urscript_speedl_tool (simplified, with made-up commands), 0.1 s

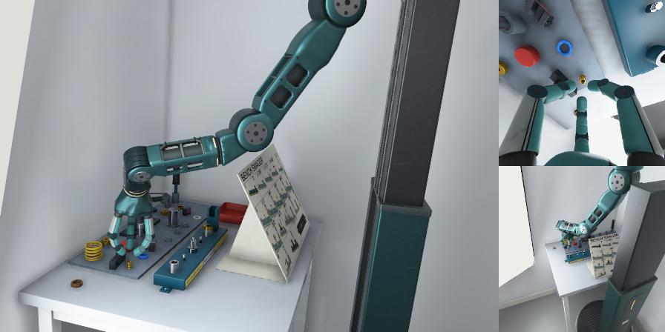R -258 499 1035, -7 100 -4, 25 -2 -97, 23, tips 0 -20 152, 17 10 152, -17 10 152. Base. Camera 563, 2 25 97, 100 -8 0

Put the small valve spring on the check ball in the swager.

speedl(in_tool([0.003, -0.008, 0.062, 0.00, 0.00, 0.00]), a=5)
rq_move(215)
set_thumb([0.000, 0.000, 0.000])
set_index([0.000, 0.000, 0.000])
set_middle([0.000, 0.000, 0.000])
set_base([0.000, 0.000, 0.00])
